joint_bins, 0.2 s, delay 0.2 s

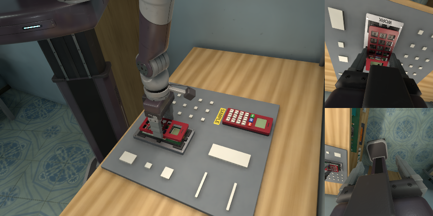R joints -22 12 36 112 0 20 22, 342 -77 287, 0 0 -100, 0 -100 0, 94. L joints 47 55 42 99 0 -16 -162, 226 364 60, 0 0 -100, -90 43 0, 66. Torso joints 944. Base. Camera 716 427 572, -74 -9 -67, -1 99 -12

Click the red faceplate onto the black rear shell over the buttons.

128 128 128 128 128 128 128 255 128 130 128 126 128 129 127 153 128 128 128 128
